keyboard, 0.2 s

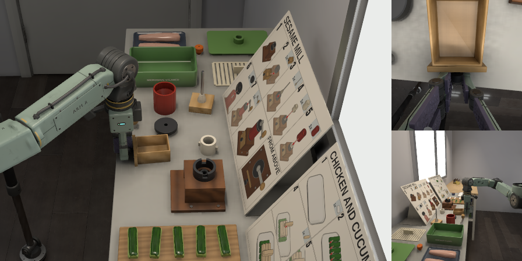R -151 982 1006, 0 100 0, 15 0 -99, 15. Base. Camera 1006, 2 67 74, 100 -2 0

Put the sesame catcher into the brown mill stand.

> a5 r5 s5 x15
